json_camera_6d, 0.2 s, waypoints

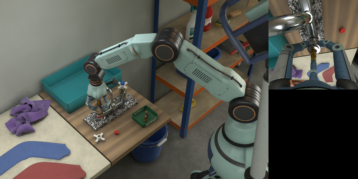R -167 77 1581, 0 73 68, 2 68 -73, 29, tips 0 -21 146, 20 12 146, -19 12 146. Base. Camera 1226, 0 -74 -68
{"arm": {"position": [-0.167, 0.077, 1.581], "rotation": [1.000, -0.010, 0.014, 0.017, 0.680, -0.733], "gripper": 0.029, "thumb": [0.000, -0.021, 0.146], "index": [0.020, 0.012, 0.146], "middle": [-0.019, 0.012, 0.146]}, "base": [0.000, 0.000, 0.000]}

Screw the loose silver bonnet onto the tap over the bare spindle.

{"arm": {"position": [-0.167, 0.079, 1.581], "rotation": [0.887, 0.309, -0.344, -0.462, 0.605, -0.648], "gripper": 0.014, "thumb": [0.000, 0.000, 0.135], "index": [-0.006, -0.004, 0.130], "middle": [0.006, -0.002, 0.131]}, "base": [0.000, 0.000, 0.000]}
